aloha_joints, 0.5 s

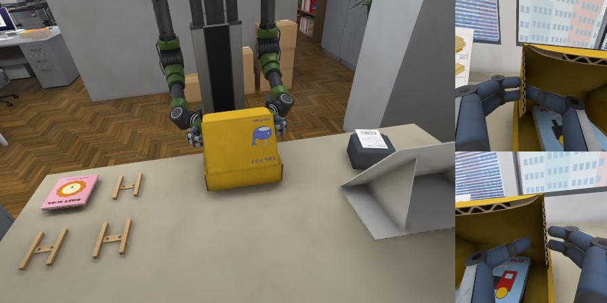R joints -5 -12 83 112 -49 -32, 559 -93 145, 98 16 8, 16 -99 1, 23, tips 0 -8 127, 12 32 134, -12 32 134. L joints -2 -12 83 109 -52 -30, 561 101 147, 98 -18 9, -18 -98 -2, 0, tips 0 -4 125, 12 -21 129, -12 -21 130. Torso joints 685. Base. Camera 1224 -76 595, -79 4 -61, 12 99 -8
[-0.039, -0.202, 1.452, 1.908, -0.910, -0.529, 0.00, 0.000, -0.004, 0.125, 0.012, -0.021, 0.129, -0.012, -0.021, 0.130, -0.082, -0.209, 1.455, 1.952, -0.856, -0.556, 0.19, 0.000, -0.008, 0.127, 0.012, 0.032, 0.134, -0.012, 0.032, 0.134, 0.685, 0.000, 0.000, 0.000]

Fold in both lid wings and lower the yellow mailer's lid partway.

[-0.040, -0.200, 1.449, 1.908, -0.913, -0.530, 0.00, 0.000, -0.007, 0.124, 0.012, -0.017, 0.129, -0.012, -0.016, 0.128, -0.080, -0.208, 1.455, 1.952, -0.858, -0.556, 0.74, 0.000, -0.051, 0.145, 0.012, 0.058, 0.147, -0.012, 0.057, 0.147, 0.685, 0.000, 0.000, 0.000]
